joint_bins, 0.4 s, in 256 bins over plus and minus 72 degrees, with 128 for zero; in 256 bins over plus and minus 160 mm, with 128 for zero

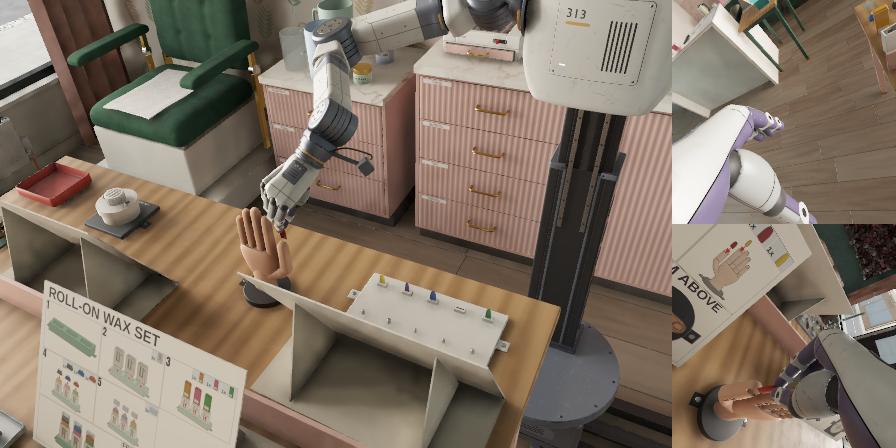R joints 43 68 -52 105 30 -66 43, 575 -449 204, 7 -34 -94, 99 -11 11, 0, tips 15 42 124, 16 54 125, 7 45 63, -10 42 56, -22 42 51. L joints 119 63 -93 132 -103 96 -95, 449 250 431, 0 0 -100, -94 -34 0, 96, tips 15 12 123, 21 -106 124, 4 -106 125, -13 -107 122, -28 -104 102. Torso joints 853. Base. Camera 1269 137 913, -65 -43 -62, -50 86 -8

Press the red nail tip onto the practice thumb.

123 130 128 130 120 134 134 0 128 128 128 128 128 128 128 128 128 128 128 128 128 128 128 128 128 128 128 128 128 128 255 128 128 128 128 128 128 128 128 128 128 128 128 128 128 128 128 128 128 128
